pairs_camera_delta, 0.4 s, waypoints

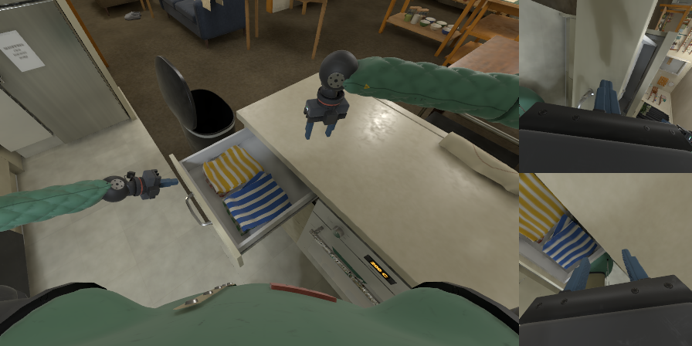R 188 -126 679, 0 56 83, 98 -14 10, 58. L -344 36 857, 66 -8 75, 45 -75 -48, 0. Base. Head 0 55. Camera 1578, 0 -57 -82

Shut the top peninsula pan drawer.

R: position x=+21 y=-2 z=-2 rotation rx=-0.1 ry=+0.8 rz=+1.1 grip=-1 | L: position x=+1 y=+9 z=+13 rotation rx=+1.6 ry=+2.0 rz=-1.3 grip=+1 | base forward=+0 left=+0 turn_left=+0.0
